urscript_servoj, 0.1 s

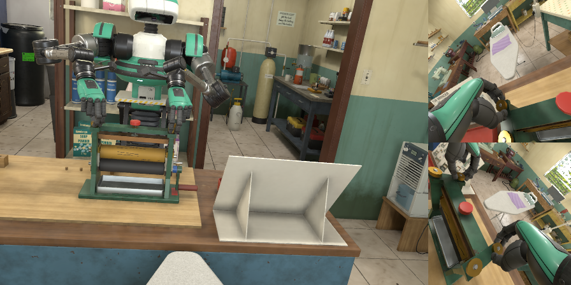R joints 82 38 -77 79 75 -60 9, 607 -128 278, 0 -2 -100, 85 53 -1, 19, tips 16 29 124, 24 63 125, 6 64 125, -10 41 57, -21 40 52. L joints 58 20 -44 85 23 -92 49, 605 121 277, 1 -1 -100, -97 -23 -1, 19, tips 16 -31 124, 24 -64 125, 6 -65 125, -10 -40 58, -21 -40 53. Torso joints 426. Base. Camera 1789 88 630, -94 14 -31, 11 99 12
servoj([1.4230, 0.6667, -1.3396, 1.3852, 1.3170, -1.0514, 0.1536]) # right
rq_move(204) # right
set_thumb([0.016, 0.029, 0.124]) # right
set_index([0.024, 0.063, 0.125]) # right
set_middle([0.006, 0.064, 0.125]) # right
set_ring([-0.010, 0.041, 0.057]) # right
set_little([-0.021, 0.040, 0.052]) # right
servoj([1.0204, 0.3529, -0.7630, 1.4785, 0.4033, -1.6139, 0.8557]) # left
rq_move(204) # left
set_thumb([0.016, -0.031, 0.124]) # left
set_index([0.024, -0.064, 0.125]) # left
set_middle([0.006, -0.065, 0.125]) # left
set_ring([-0.010, -0.040, 0.058]) # left
set_little([-0.021, -0.040, 0.053]) # left
set_torso([0.426])
set_base([0.000, 0.000, 0.0000])

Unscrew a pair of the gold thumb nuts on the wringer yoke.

servoj([1.3911, 0.5940, -1.2493, 1.1627, 1.6262, -1.1309, -0.4990]) # right
rq_move(243) # right
set_thumb([0.013, 0.037, 0.122]) # right
set_index([0.023, 0.060, 0.124]) # right
set_middle([0.006, 0.061, 0.123]) # right
servoj([1.0840, 0.2306, -0.8127, 1.3403, 0.2358, -1.8162, 1.2001]) # left
rq_move(243) # left
set_thumb([0.016, -0.042, 0.121]) # left
set_index([0.023, -0.059, 0.124]) # left
set_middle([0.005, -0.057, 0.122]) # left
set_ring([-0.010, -0.041, 0.057]) # left
set_little([-0.021, -0.040, 0.052]) # left
set_base([0.000, 0.000, 0.0001])
